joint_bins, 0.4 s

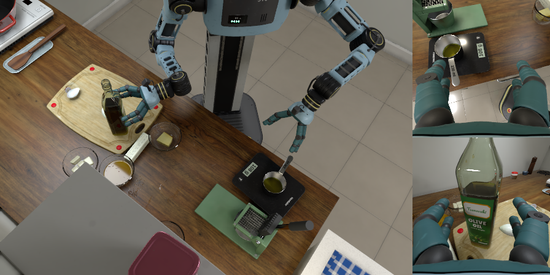R joints -16 18 0 130 -62 -91 158, 369 -477 1012, 25 -95 -17, -97 -25 0, 104, tips 18 -60 131, 19 60 131, -19 60 131, -19 -60 131. L joints 57 47 -61 108 -105 56 -98, 530 60 1002, 35 -60 -72, -87 -50 0, 112, tips 19 66 131, 19 -66 131, -19 -67 131, -19 66 131. Torso joints 731. Camera 1108 -318 2084, -48 10 -87, 13 99 4

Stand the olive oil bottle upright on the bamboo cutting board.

131 109 105 143 97 117 111 238 128 128 128 128 128 128 128 128 128 128 128 128 128 128 128 128 128 128 128 254 128 128 128 128 128 128 128 128 128 128 128 128 128
